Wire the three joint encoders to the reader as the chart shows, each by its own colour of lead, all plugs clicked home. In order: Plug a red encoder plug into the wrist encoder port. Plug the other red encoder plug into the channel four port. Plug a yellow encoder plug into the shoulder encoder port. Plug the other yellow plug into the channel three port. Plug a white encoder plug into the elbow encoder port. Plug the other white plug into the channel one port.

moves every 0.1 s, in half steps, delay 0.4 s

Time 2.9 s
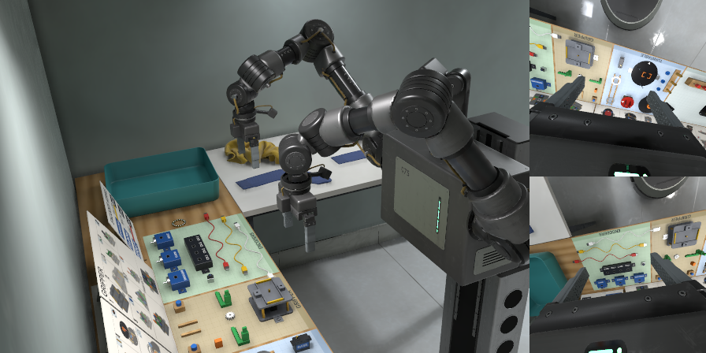C528 R475695635500600500538500408110e529615667 L508695524500600500538500408110e568604495

hold
R500496500 L500496500
R500484500e500486500 L500484500e500484500
R500468500e500468500 L500468500e500468500
R502452499e500454500 L502454499e500454500
R502442499e503448497 L502444499e504450501
R502442499e503448497 L502442499e504450501
R500448500e501450498 L500446500e502450501
R500454500e500452500 L500454500e500452500
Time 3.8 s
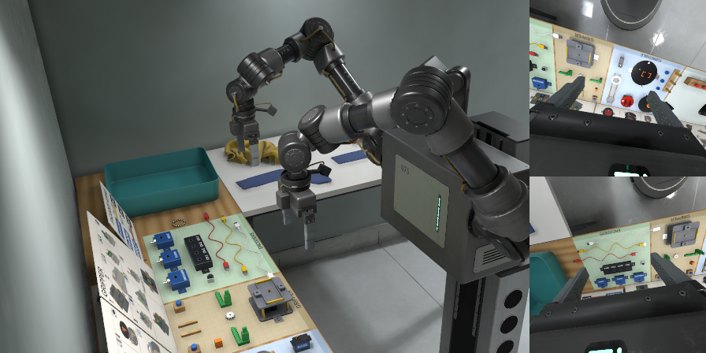C528 R474692635500600500538500408110e529612667 L507692524500600500538500408110e568601495

R500452500e500452500 L500454500e500452500
R500454500e500454500 L500454500e499454498
R502454499e500454500 L502454499e500454500
R502454499e500454500 L502452499e500454500
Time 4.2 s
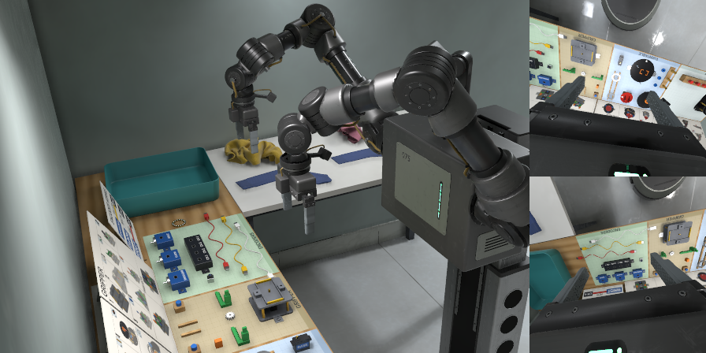C528 R475682635500600500538500408110e530602667 L508681524500600500538500408110e569592495

R500454500e500454500 L500454500e500454500
R500458500e498456501 L500458500e498456499
R500470500e495462504 L500470500e493460498
Re495478506
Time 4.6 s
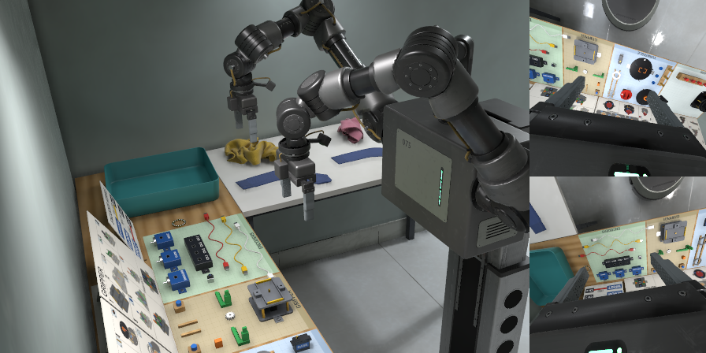C528 R475673635500600500538500408110e530593667 L508673524500600500538500408110e569583495

R500496500
hold
hold
hold
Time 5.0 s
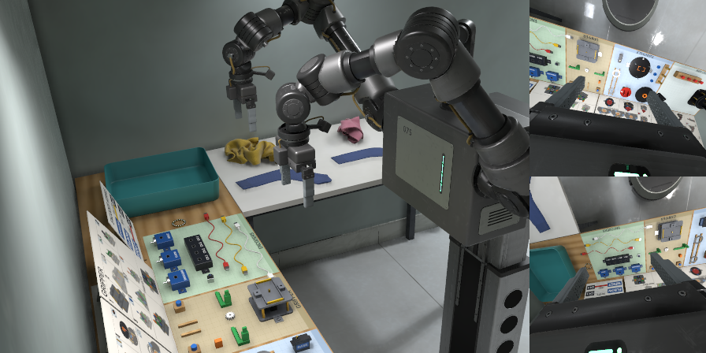C528 R475665635500600500538500408110e529585667 L508665524500600500538500408110e568575495

hold
B500500498
B500500493
B500500486
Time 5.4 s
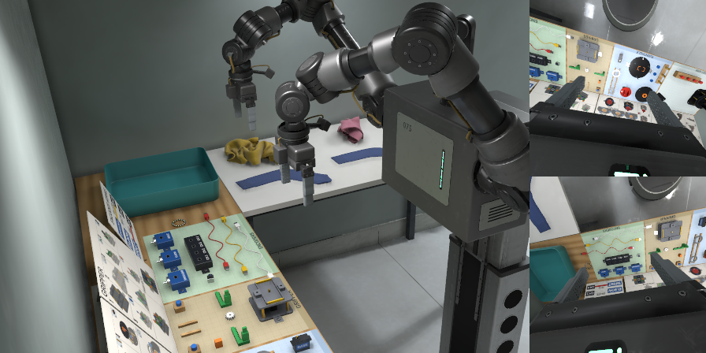C528 R474665636500600500538500408110e529584667 L508665524500600500538500408110e568574495

B500500478
B500500470
B500500462
R503500503 L501498502 B500500455
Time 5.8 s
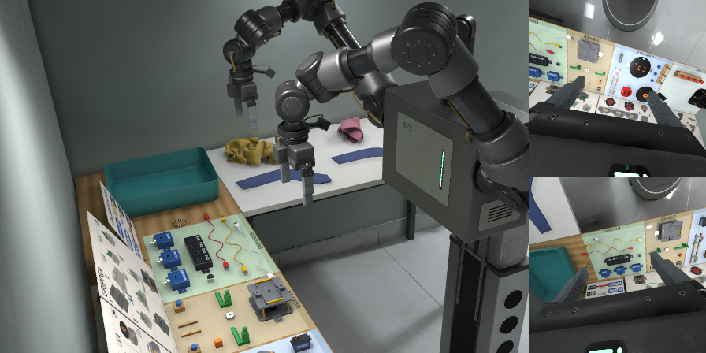C528 R475665637500600500537500407110e530584668 L507664525500600500537500407110e567574495

B500500449
B500500443
L501500502 B500500437
B500500431
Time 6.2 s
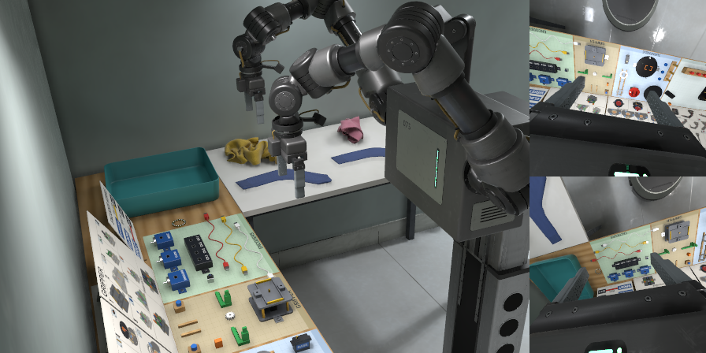C528 R483665650500600500528500404110e538584674 L504664535500600500528500404110e562574499

R502498501 B500500427
B500500422
B500500419
B500500416
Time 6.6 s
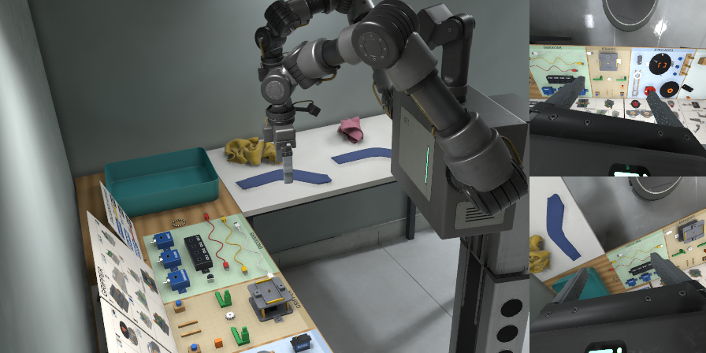C528 R500665671500600500512500401110e558584685 L501664555500600500512500401110e553574509

B500500416
B500500413
B500500412
B500500413
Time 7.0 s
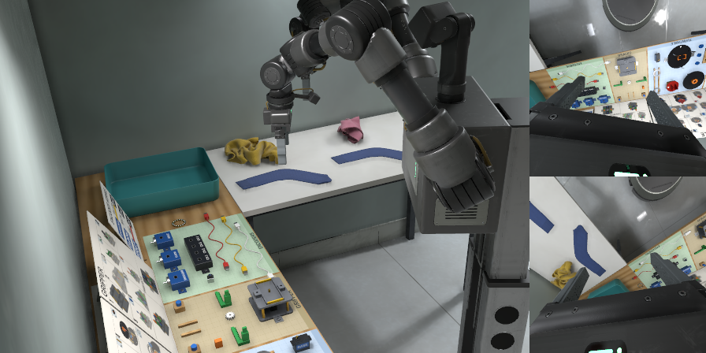C528 R527665695500600500489500401110e586584695 L502664581500600500489500401110e542574524

R502500499 B500500413
L502498499 B500500415
B500500417
R499498498 B500500418
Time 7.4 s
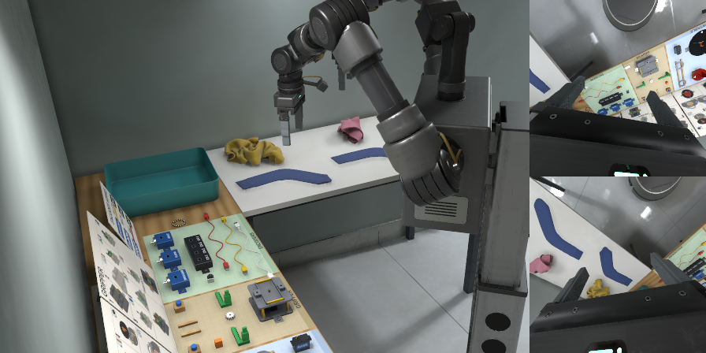C528 R563665712500600500464500407110e620584698 L510664609500600500465500407110e535574543

B500500423
B500500428
B500500433
R498498499 L498500499 B500500437
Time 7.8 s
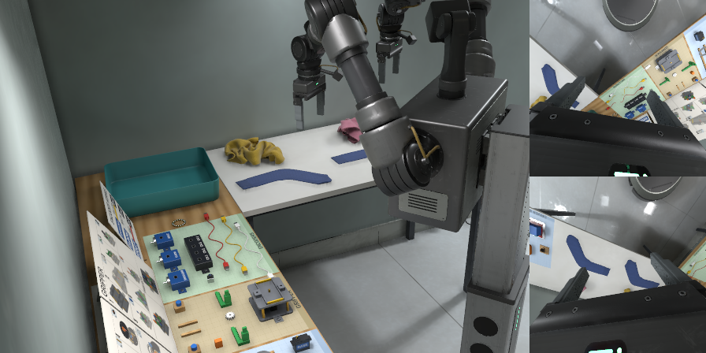C528 R601665721500600500443500418110e653584693 L525664633500600500443500418110e533574564

B500500443
B500500449
R498500499 B500500456
L498500499 B500500463
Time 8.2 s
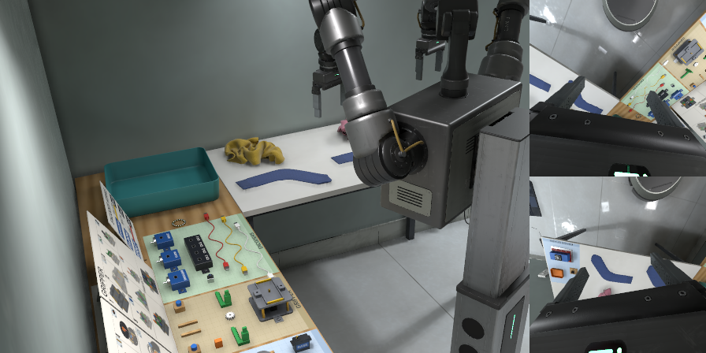C528 R634665720500600500427499432110e680584682 L541664650500600500427500432110e535574582

R496500499 B500500470
B500500478
L498500499 B500500486
R496498501 L497500497 B500500493
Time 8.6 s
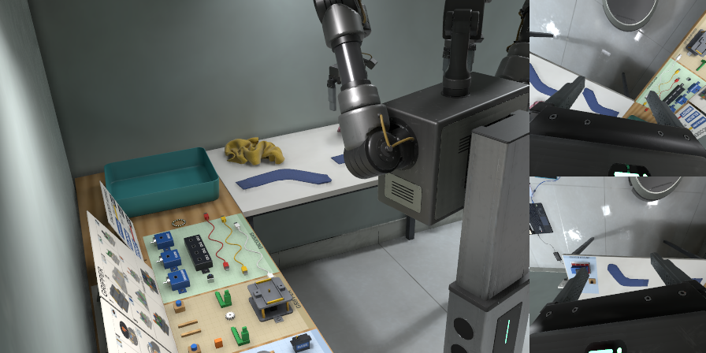C528 R656665716500600500418499443110e697584671 L555664660500600500418500443110e538574594

B504500498
L498500499 B512500500
B522500501
B532500501
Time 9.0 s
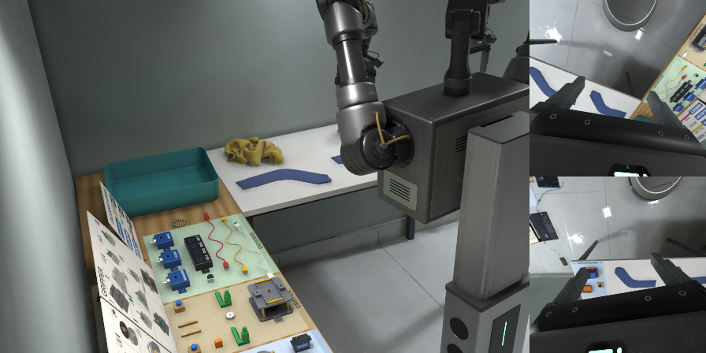C528 R665665713500600500415500448110e704584665 L560664663500600500415500448110e541574599

B542500500
R495504506 B551500500
R497502503 B557500500
B563500500
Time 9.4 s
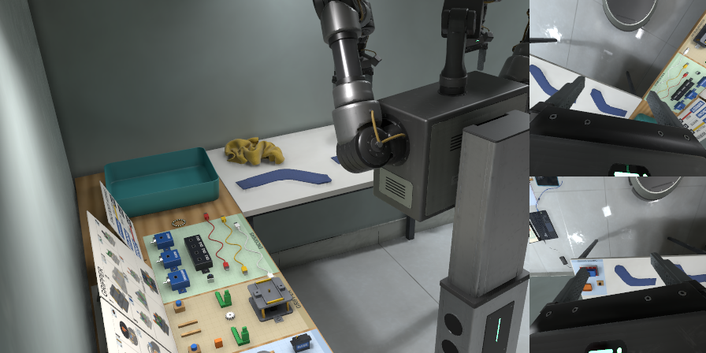C528 R662664718499600500415500448110e702584668 L557664667500600500415500448110e538573603

B567500500
B571500500
B571500500
B571500500
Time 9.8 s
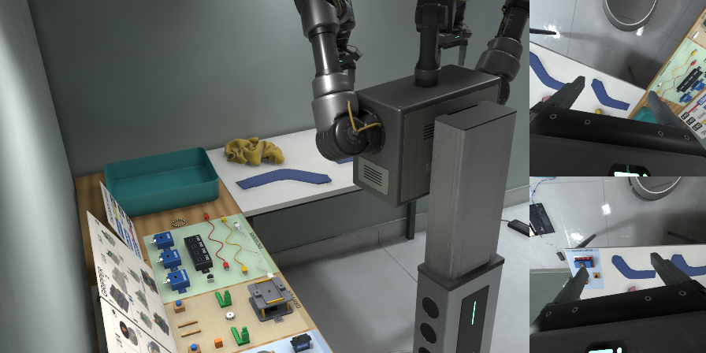C528 R650665737500600500415500448110e692584686 L545664687500600500415500448110e528573620

B569500500
B566500500
B559500500
B553500500
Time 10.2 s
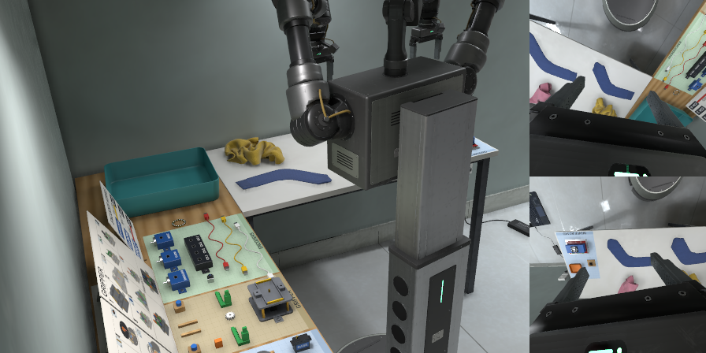C528 R635665762500600500415500448110e677584710 L530664712500600500415500448110e513573645

B545500499
B537500499
B528500500
B517500500
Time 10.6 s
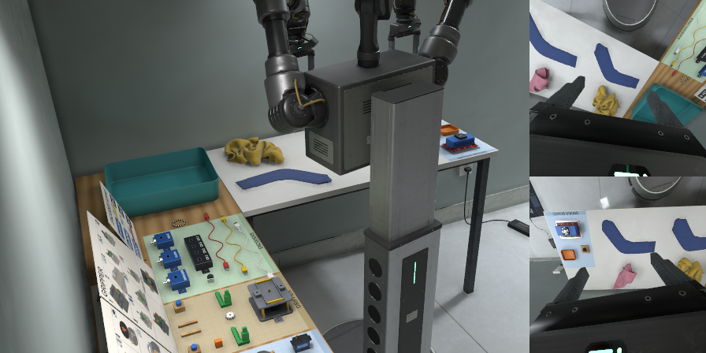C528 R621665785500600500415500448110e662584734 L516665735500600500415500448110e498574668

B507500501
B501500506
B499500514
B499500525
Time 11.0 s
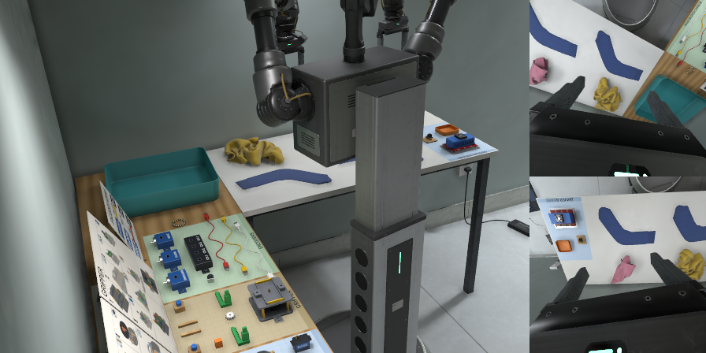C528 R613665798500600499415500448110e654584747 L509665747500600500415500448110e490574682

R494500502 B499500535
L492502502 B500500544
R492500502 B500500551
B500500560
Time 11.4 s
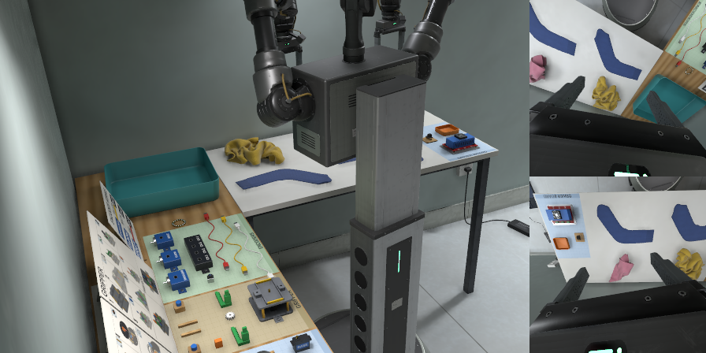C528 R610665798499600500416499446110e651584750 L507664746500600500416500446110e489574682

B500500567
B500500572
L498500499 B500500577
R498500499 B500500581
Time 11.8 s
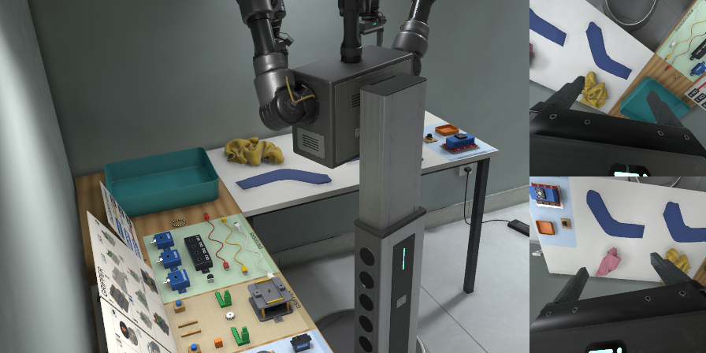C528 R589665804500600500424500435110e639584760 L493664738500600500424500435110e485573673

R498500499 B500500583
L499500496 B500500584
B500500585
B500500583
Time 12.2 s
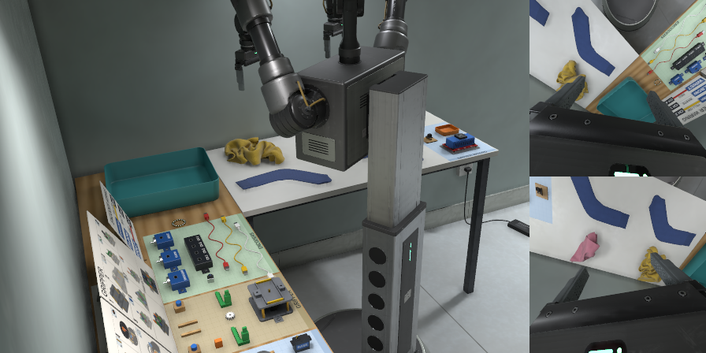C528 R555665805500600500439500420110e614584773 L476664720500600500439500420110e481573656

B500500581
B500500577
B500500572
B500500567
